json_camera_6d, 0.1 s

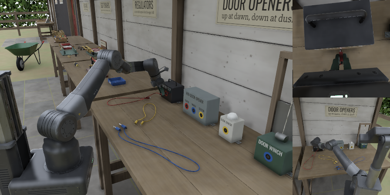R 110 -32 1623, 35 80 49, 43 32 -84, 11. Base. Camera 630, -2 -93 -37
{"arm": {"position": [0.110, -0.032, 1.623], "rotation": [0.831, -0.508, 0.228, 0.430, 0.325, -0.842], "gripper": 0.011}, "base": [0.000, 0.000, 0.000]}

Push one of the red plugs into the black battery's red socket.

{"arm": {"position": [0.117, -0.034, 1.626], "rotation": [0.830, -0.508, 0.228, 0.431, 0.325, -0.842], "gripper": 0.000}, "base": [0.000, 0.000, 0.000]}
